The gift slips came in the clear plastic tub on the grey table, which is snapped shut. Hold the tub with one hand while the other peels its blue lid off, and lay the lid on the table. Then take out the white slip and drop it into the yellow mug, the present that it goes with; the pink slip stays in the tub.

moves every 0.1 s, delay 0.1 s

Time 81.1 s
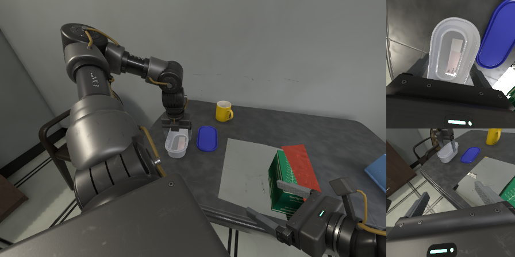C538 R541593300448547571581500559110e620579209 L482623385501599513600500491091e428526365

L499509500501500500519
L500504499
hold
hold
hold
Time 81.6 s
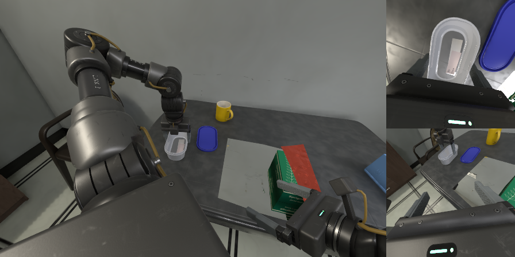C538 R542593300448547571581500559110e620579209 L481626386502599514600500490092e427528366

hold
hold
hold
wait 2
L500489502501499500500
L501479504502498500485
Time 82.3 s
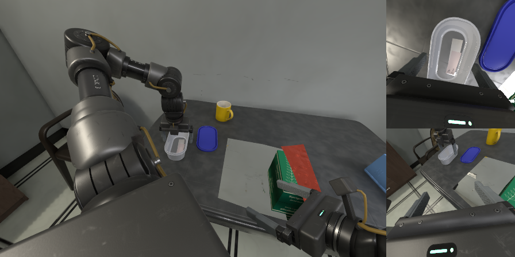C538 R542593300448547571581500559110e620579209 L481625386501599515600500491110e427527365

L502479506503498500500
L503486507503499500460
L503493511502499500500
L504497513502498500460
L505499514502498500469
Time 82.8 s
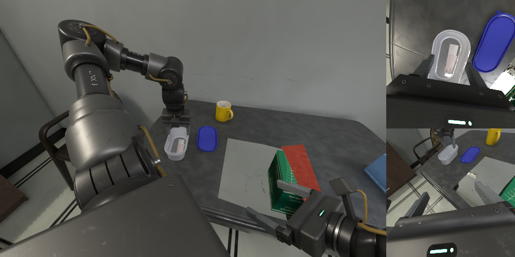C538 R542593300448547571581500559110e620579209 L483618391501598519600500494061e428524364

L505499513
hold
L501500502501500500500
hold
hold
